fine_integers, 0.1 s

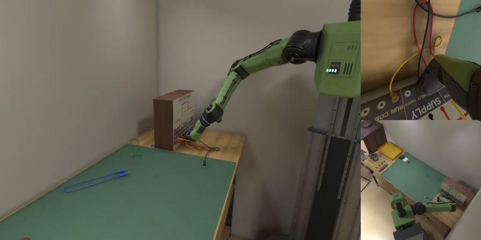R 267 -620 52, 9 -93 -34, 56 33 -76, 0, tips 14 36 125, 16 57 126, 7 44 65, -10 42 58. Base. Camera 1001 255 478, -59 -75 -28, -79 62 1
26671,-62032,5208,6039,22036,-14926,0,1404,3566,12469,1592,5650,12571,658,4395,6476,-986,4236,5832,0,0,0

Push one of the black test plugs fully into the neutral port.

26397,-61739,5205,6033,22000,-15172,710,1504,3153,12394,1492,6350,12571,658,4395,7475,-989,4004,6457,-3,0,-5
